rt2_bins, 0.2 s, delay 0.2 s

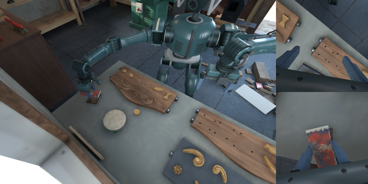R 544 -522 70, 0 -8 -100, 99 12 -1, 49. L 480 103 201, 0 0 -100, 0 100 0, 110. Base. Camera 939 -119 697, -58 -17 -79, -24 97 -3

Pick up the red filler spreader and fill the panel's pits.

0 144 147 132 112 125 151 165 128 128 128 128 128 128 0 128 128 128
